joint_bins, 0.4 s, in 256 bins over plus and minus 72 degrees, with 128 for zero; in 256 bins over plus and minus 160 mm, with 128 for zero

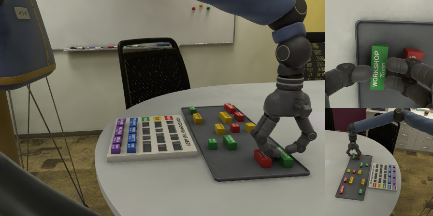R joints 96 31 -124 57 -67 21 -65, 976 -417 26, -1 0 -100, -100 -7 0, 18, tips 0 -21 158, 15 19 160, -15 19 160. Torso joints 638. Base. Camera 691 -1073 359, -4 96 -29, 100 3 -3

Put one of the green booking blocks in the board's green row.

131 130 129 133 126 127 129 23 128 128 128 128 128 128 128 128 128 128 128 128 128
